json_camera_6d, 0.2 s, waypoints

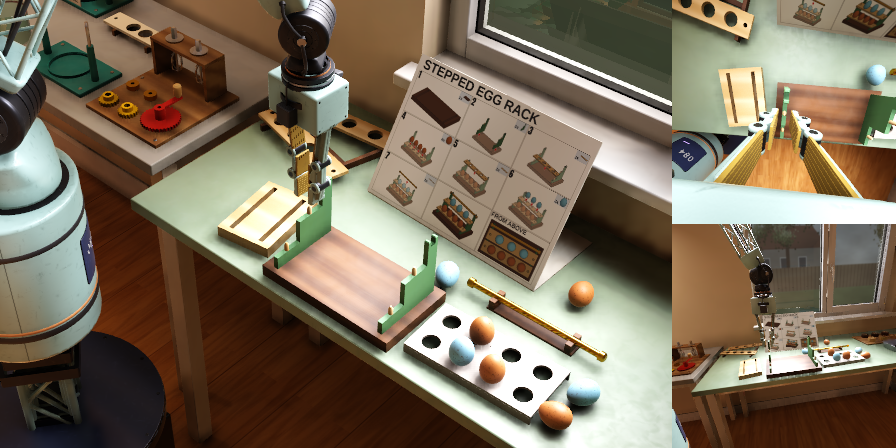R -49 -68 1971, -1 75 66, 71 47 -52, 24. Base. Camera 1390, 1 -76 -65
{"arm": {"position": [-0.049, -0.068, 1.971], "rotation": [0.703, -0.468, 0.536, 0.711, 0.471, -0.521], "gripper": 0.024}, "base": [0.000, 0.000, 0.000]}

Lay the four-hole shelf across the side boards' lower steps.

{"arm": {"position": [-0.051, -0.139, 1.936], "rotation": [0.876, -0.310, 0.369, 0.482, 0.583, -0.654], "gripper": 0.024}, "base": [0.000, 0.000, 0.001]}
